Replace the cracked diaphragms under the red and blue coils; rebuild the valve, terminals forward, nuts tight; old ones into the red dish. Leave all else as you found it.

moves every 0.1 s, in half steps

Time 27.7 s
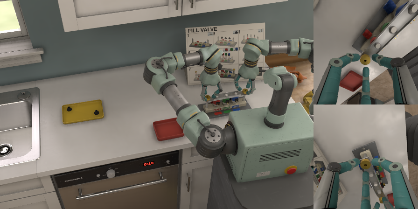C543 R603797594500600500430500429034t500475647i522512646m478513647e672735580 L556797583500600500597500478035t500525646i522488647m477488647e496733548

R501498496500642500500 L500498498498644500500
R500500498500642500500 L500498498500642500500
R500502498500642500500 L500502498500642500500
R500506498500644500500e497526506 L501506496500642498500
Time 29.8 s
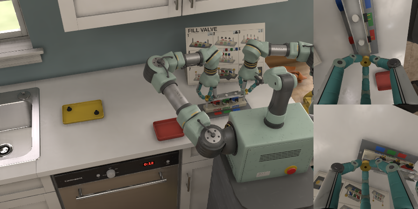C543 R603799595500600500400500499022t500481647i516509646m483508646e672741581 L556799583500600500553500415021t500519646i516492646m483490646e496731548

R501496496500356500500t500517492i482489489 L500496498502356500500t500485492i479510488m520512488
R499496496500356500500 L500496498500356500500
R499496496500356500500 L500496498500356500500
R499496496500356500500 L501496496500356500500e499530508
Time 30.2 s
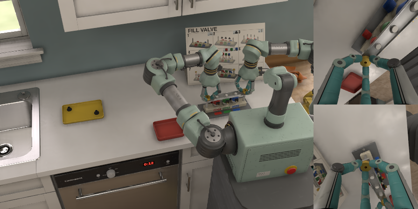C543 R603799595500600500445500416021t500481646i515509646m483508646e672736580 L556799584500600500600500497021t500518646i516491646m484491646e495734548

R499496496500356500500 L501496496500356502500
R499496496500356500500 L501496496500356502500
R499496496500356500500 L501496496500356500500
R501496496500356500500i483487489 L501496496502356500500
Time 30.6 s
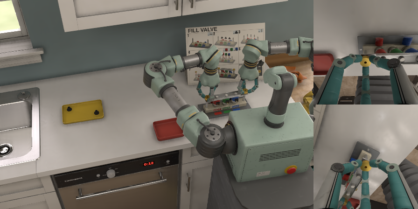C543 R603799595500600500529500404021t500481646i515509646m483508646e671732580 L556799584500600500567500575021t500518646i516491646m484490646e495739549

R501496496500356500500 L501496496502356500500
R501496496500356500500 L501496496500356500500
R501496496500356500500 L501496496500358500500
R501496496500358500500 L501496496500358500500
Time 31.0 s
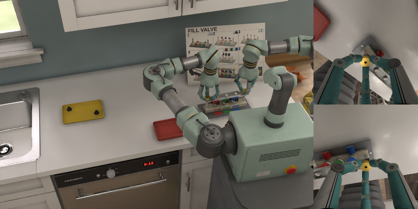C543 R602799595500600500592500460021t500482646i516509646m484508646e670729579 L556799584500600500486500599021t500518646i516492646m484491646e494744550

R501496496500358500500 L501496496500356502500e507538509
R501496496500356500500 L501496496500356500500
R501496496500356500500 L501496496500356500500
R501496496500356500500 L501496496500356500500
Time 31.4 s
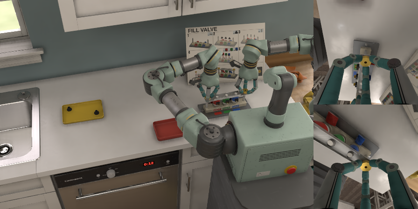C543 R602799595500600500590500545021t500482646i516509646m484509646e670727578 L556799584500600500415500553021t500518646i516492646m484491646e494750551

R501496496500356500500 L503496496500356500500
R501496496500356500500 L503496496500356500500
R501496496500356500500 L501496496500358500500
R500496498500356500500 L501496496500358500500
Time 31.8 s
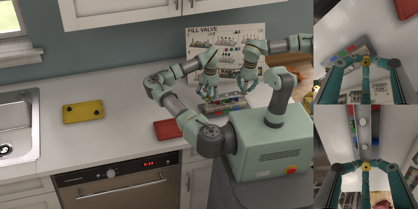C543 R603799594500600500524500597020t500482646i516509646m484509646e669725577 L556799584500600500405500469021t500518646i516492646m484491646e495756552

R500496498500364500500 L503496496500364500500
R500496498500404500500 L503496496500404500500
hold
hold
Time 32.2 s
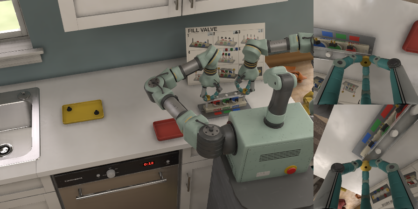C543 R603799594500600500462500592021t500482646i516509646m484509646e669724577 L556799583500600500441500419021t500518646i516492646m483491646e497761552

hold
L503496496500500500500
hold
hold
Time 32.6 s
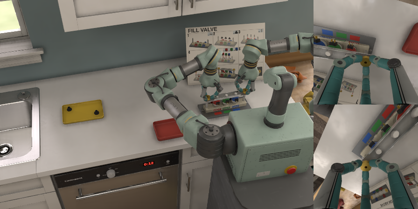C543 R603799595500600500461500592021t500482646i516509646m484509646e669724577 L556799583500600500443500418021t500518646i516492646m483491646e497761552

R501496496500502500500t500512494i486491492m515493492 L501496496500504500500t500488495i484507492m515509492
R501496496500506500500t500504499i495497498m505497498 L501496496500508500500t500496499i494503498m505503498
R500496498500508500500t500499500i501500500m499500500 L500496498500510500500t500501500i501500500m499500500
R500496498500508500500t500498500i502501500m498501500 L500496498500510500500t500502500i502499500m499499500
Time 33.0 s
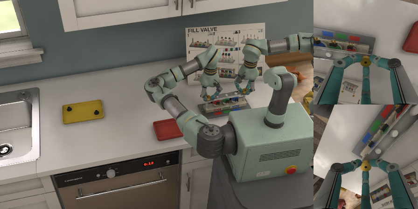C543 R603799595500600500464500593024t500480647i517509646m482510647e669724577 L556799583500600500440500420024t500520647i517491647m481490647e496760552

R500496498500508500500t500497500i503501500m498501500 L500498498500510500500t500503499i503499499m498499499
R501496496500516500500t500496500i503502500m497502500 L500496498500516500500t500504499i503498499m497498499
R501492496502554500500t500496500i503502500m497502500 L500492498500554500500t500503500
R501490496502598500500 L500488498500598500500i503498500
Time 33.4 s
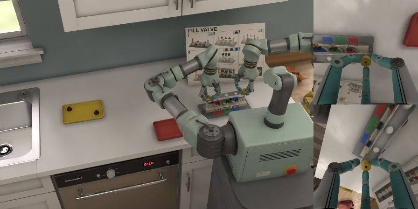C543 R602798594500600500483500599032t500475647i521511646m479512647e669724577 L556798583500600500425500434031t500524646i520489646m479489646e496759552

R500488498500628500500 L500486498500628500500i502499501e498464500
R500490498500640500500i501501500m499501500 L501490496500638500500t500501501m500499501
R500494498500642500500 L500494498500642500500i501499501
R500498498500642500500 L500496498500642500500t500501500
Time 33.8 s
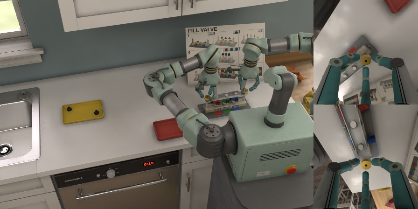C543 R602797594500600500562500579034t500475647i522512646m478512647e669724577 L556797583500600500401500511034t500525647i522488647m478488647e495752552

R500498498500642500500 L500496498500644500500
R502496498502642500500 L501496496500642498500
R503496496502644500500 L500498498500642498500
R501498496500644500500 L500498498500642498500
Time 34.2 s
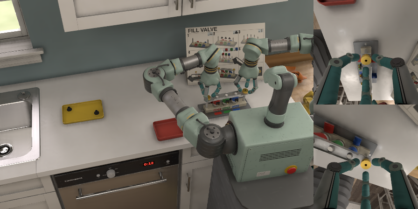C543 R603797594500600500600500504034t500475647i522512646m478513647e670726578 L556797583500600500444500583034t500525646i522487647m478488647e494746551

R500498498500644500500 L500498498500642500500
R500498498500642500500 L500496498500642500500
R500498498500642500500 L500496498500644500500
R501498496500642500500 L500496498500644498500e503480496
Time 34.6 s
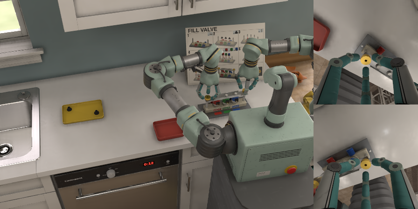C543 R603797594500600500568500426034t500475647i522512646m478513647e671729579 L556797583500600499528501596034t500525646i522487647m478488647e495740550

R500498498500644500500 L501496496500642498500
R500498498500644500500 L501498496500642500500
R500496498500642500500 L500496498502642500500
R501496496500642500500 L500498498500644500500
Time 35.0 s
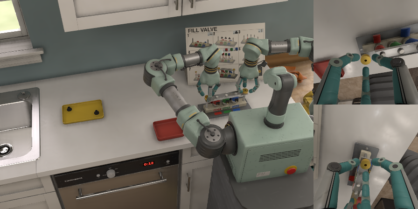C543 R603797595500600500488500401034t500475647i522512646m478513647e671733579 L556797583500600500591500541034t500525646i522487647m478488647e495736549

R501498496500642500500 L500498498500642500500
R501500496500644500500 L500498498500642498500
R500498498500642500500 L500498498500642498500
R500498498500642500500 L501498496500644500500
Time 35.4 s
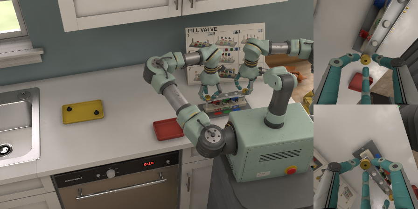C543 R603797594500600500416500445034t500475647i522512646m478513647e672736580 L556797584500600500591500458034t500525646i522487647m478488647e495732548

R500500498500642500500 L500498498500644500500
R500502498500644500500 L501502496500644500500
R500506498500644500500e497526506 L500506498500642500500
R500508498500636500500e493532507 L500508498500634500500
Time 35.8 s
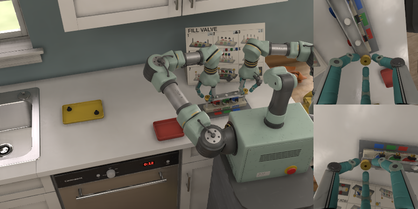C543 R603798595500600500404500528034t500475647i522512646m478513647e672741581 L556798583500600500526500403034t500525646i522487647m478488647e496729547

R500506498500594500500e497532506 L500506498500594500500
R501502496500548500500 L500502498500548500500
L501498496500516500500
hold
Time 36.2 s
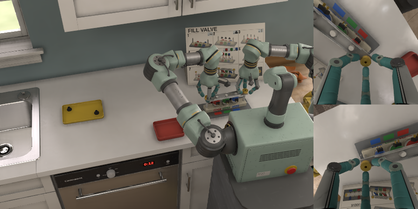C543 R603799594500600500418500557034t500475647i522512646m478513647e672745582 L556799583500600500495500400034t500525646i522487647m478488647e497728547

hold
R500498498500496500500t500505500i497498500m504498500 L500498498500496500500t500496500i496502500m504502500
R500498498500494500500i496498500 L500498498500494500500i495503500m505503500
R500498498500492500500t500506500i496498500m504498500 L500498498500492500500t500496500i495503499m505503499
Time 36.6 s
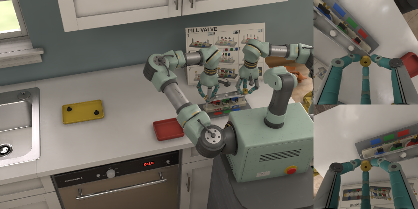C543 R603799594500600500416500555027t500479647i519511646m481511647e672745582 L556799583500600500497500400027t500522646i519489647m481489647e497728547

R498498498500484500500t500505500i496498500m505497500 L502498498500484500500t500496500i495503499m505503499
R498498498500446500500t500506500i496498500 L502498498500446500500t500496500i499500499m501500499
R500496498500402500500t500500499i496498500m501500500 L501498496500402500500t500495500i499500500
R500498498500372500500t500505497i496497498m506497497 L501496496500372500500t500497498i495503498m506504497
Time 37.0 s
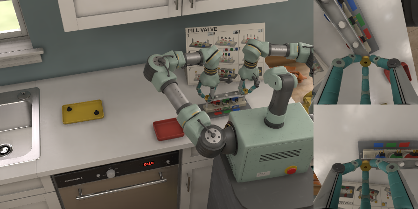C543 R603799594500600500402500520024t500480647i516510647m482510648e672743582 L556799583500600500534500406024t500519647i518490647m482488647e496729548

R500498498500360500500t500512495i489493494m514493493 L500498498500360500500t500492496i487508494m514510493e499526508
R500498498500358500500t500518492i483489489m521489488 L500498500500356500500t500486492i479511488m521514488
R498496498500356500500t500518491i482489488m522489487 L500496498500356500500i478511487
R498496498500356500500 L500496498502356500500t500486493i479510488m520511489
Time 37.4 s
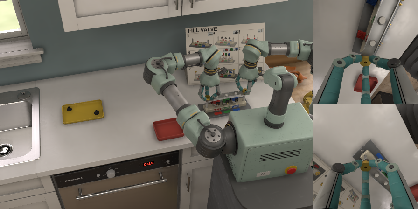C543 R603799595500600500421500439020t500482647i516508646m483509646e672738581 L556799583500600500594500465021t500518646i516491646m484491646e495733548

R498496498500356500500 L500496498502356502500
R499496496500356500500t500517492i481491489m520488488 L500496498500356500500
R499496496500356500500 L500496498500356500500
R499496496500356502500 L500496498500356500500
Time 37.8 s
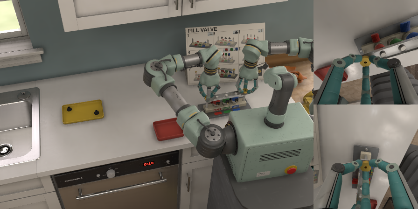C543 R603799595500600500496500400020t500482647i516508646m483509646e671734580 L556799584500600500587500549021t500518646i517491646m484491646e495736549

R499496496500356500500 L501496496500356500500
R499496496500356500500 L501496496500356500500e501536508
R499496494500356500500 L501496496500358500500
R499496494500356500500 L501496496500358502500
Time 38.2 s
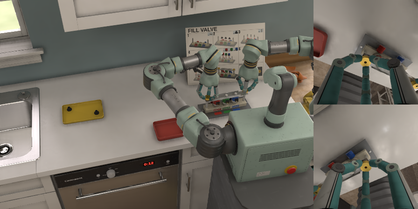C543 R603799595500600500574500433020t500482647i516508646m484509646e671731579 L556799584501600500519500598020t500518646i517492646m484491646e494742550

R499496494500356500500 L501496496500356502500
R501496494500356500500 L501496496500356502500
R501496494500356500500 L501496496500356500500
R501496494500356500500 L501496496500356500500
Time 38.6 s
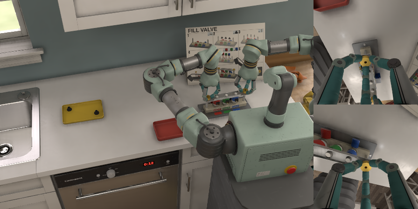C543 R602799595500600500599500514020t500483646i516509646m484510646e670728578 L556799584500600500437500577020t500518646i517492646m484491646e494747551

R501496494500356500500 L501496496500356500500
R501496496500358500500 L501496494500356502500
R503496496500358500500 L501496494500356502500
R503496496500356500500 L503496494500356502500e509542508
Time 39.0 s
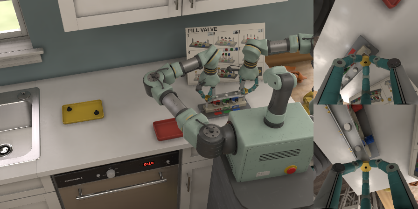C543 R602799595500600500563500578020t500483646i516509646m483510646e670726578 L556799584500600500401500512020t500518646i517492646m484492646e495752551

R503496496500356500500 L503496496500358500500
R503496496500356500500 L503496496500358500500i479509488m520509489
R502496498502364500500 L503496496500364500500
R502496498502404500500 L503496496500404500500
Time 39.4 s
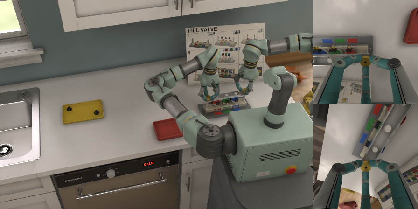C543 R602799594500600500473500596020t500483646i516509646m483509646e669724577 L556799584500600500432500426020t500518646i516491646m484491646e496759552

Ri481491489m520487488
R500496498500484500500
hold
hold
R502496498500504500500t500512494i486493492m516490491 L503496496500504500500t500489495i483507492m515507493
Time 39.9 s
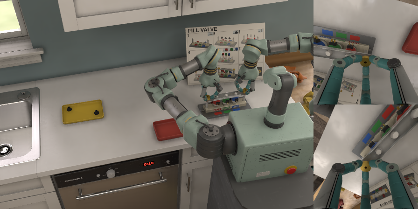C543 R602799594500600500461500592020t500483647i515509646m483509646e669724577 L556799583500600500442500418020t500518646i516491646m484491646e497761552

R502496498500506500500t500504498i495498498m506497498 L503496496500506500500t500496499i494502498m505503498
R502496498500508500500t500499500i501500500m499500500 L503496496500508500500t500501500i501500500m499500500
R500496498500508500500t500498500i502501500m498501500 L503496496500510502500t500502500i502499500m499499500
R500496498500510500500t500497500i502502500m497501500 L503498496500510502500t500503499i503499499m498498499
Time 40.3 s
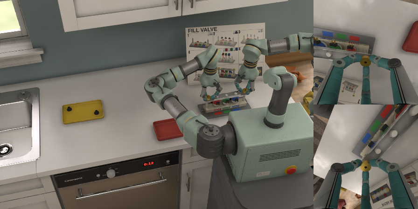C543 R602799594500600500464500593025t500480647i517510646m481510647e669724577 L556798583500600500439500421025t500520646i518490647m481490647e497760552

R500496498500516500500t500497500i503502500m497502500 L502498498500518500500t500504499i503498499m498498499
R503492496500554500500t500495500i504503500m497502500 L502492498500554500500t500503500
R501490496500596500500i503502500 L500488498500598500500i502499500m499498500
R501488496500628500500 L500486498500628500500m499499500
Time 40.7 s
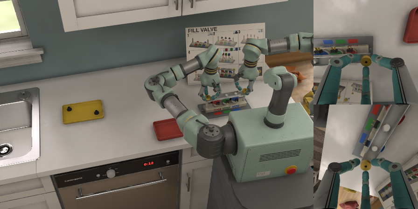C543 R602798594500600500492500600033t500475647i521512646m478512647e669724577 L556798583500600500419500441031t500524646i521489646m479488646e496757552

R500490498502640500500 L500490498500638500500t500501501i501499501
R502494498502642500500 L500494498500642498500
R500496498500642500500 L500496498500642498500t500501500
R501498496500642500500 L500496498500642500500t500501500e497470495
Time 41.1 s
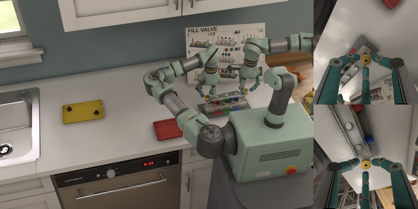C543 R603797594500600500570500572035t500474647i521513646m478512647e670725577 L556797583500600500403500522033t500525647i522488647m479488646e495750551

R500498498500644500500 L500496498500642500500
R500498498500644500500 L501498496500642500500
R500498498500642500500 L500496498500642500500m499499501
R501498496500642500500 L500498498500642500500
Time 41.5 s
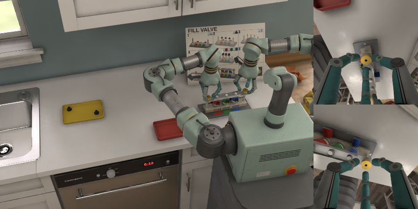C543 R602797595500600500600500493035t500474647i521513646m478512647e670727578 L556797583500600500454500589034t500525647i522488647m479488646e495744550

R501496496500642500500 L500496498500644500500
R501496496500644500500 L500496498500644500500
R500498498500644500500 L500496498500642500500
R500498498500642500500 L500498498500642498500
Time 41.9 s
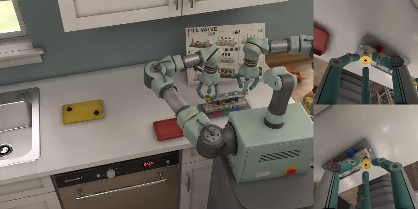C543 R602797594500600500559500419035t500474647i521513646m478512647e671730579 L556797583500600500538500593035t500525647i522488647m478487647e495738549

R500498498500642500500 L500498498500642498500
R500498498500642500500 L499498496500644500500
R501498496500644500500 L501496496500644500500
R500498498500644500500 L501498496500642500500e504486499
